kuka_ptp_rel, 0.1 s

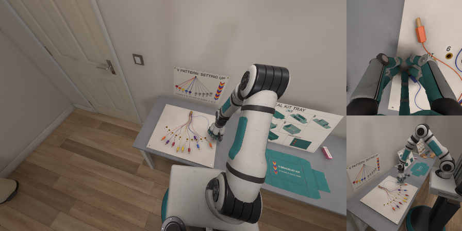R joints 8 44 117 -10 22 -35, 476 -77 835, -8 -5 -100, 81 57 -9, 23, tips 0 -20 146, 19 -6 146, 10 17 145, -10 17 145, -18 -6 146. Torso joints 767. Base. Camera 15 194 1703, 58 6 -81, 10 -100 0

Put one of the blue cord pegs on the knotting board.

PTP_REL {A1 0.11, A2 -0.15, A3 0.09, A4 0.00, A5 0.05, A6 -0.11}
GRIP(40.3)
SET_middle({middle_x 1.4, middle_y 1.0, middle_z 0.3})
SET_ring({ring_x -1.5, ring_y 1.1, ring_z 0.4})
